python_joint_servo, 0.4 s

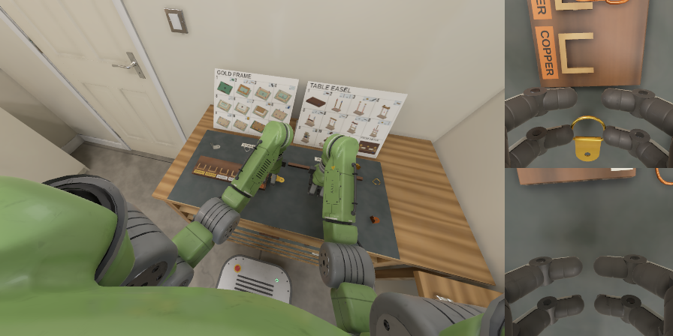R joints -7 -20 79 54 120 148 -51, 479 -151 875, 0 0 -100, -100 4 0, 8, tips 18 -12 130, 18 12 130, -18 12 131, -18 -12 131. L joints -22 -8 68 53 118 150 -44, 487 36 877, 0 0 -100, 100 -6 0, 17, tips 18 17 131, 18 -17 130, -18 -20 133, -18 20 132. Torso joints 671. Base. Camera 102 17 1506, 54 14 -83, 25 -97 0
right.servo_j([-0.115, -0.352, 1.376, 0.945, 2.090, 2.588, -0.894])
right.gripper.move(0.008)
right.move_thumb(0.018, -0.012, 0.130)
right.move_index(0.018, 0.012, 0.130)
right.move_middle(-0.018, 0.012, 0.131)
right.move_ring(-0.018, -0.012, 0.131)
left.servo_j([-0.380, -0.132, 1.194, 0.924, 2.055, 2.624, -0.761])
left.gripper.move(0.017)
left.move_thumb(0.018, 0.017, 0.131)
left.move_index(0.018, -0.017, 0.130)
left.move_middle(-0.018, -0.020, 0.133)
left.move_ring(-0.018, 0.020, 0.132)
torso.move(0.671)
base.move(0.000, 0.000, 0.000)

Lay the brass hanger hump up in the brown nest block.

right.servo_j([-0.111, -0.353, 1.376, 0.946, 2.092, 2.586, -0.897])
left.servo_j([-0.384, -0.128, 1.192, 0.921, 2.054, 2.625, -0.757])
left.gripper.move(0.018)
left.move_thumb(0.018, 0.016, 0.130)
left.move_middle(-0.018, -0.003, 0.121)
left.move_ring(-0.018, 0.003, 0.122)
base.move(0.003, 0.107, 0.002)
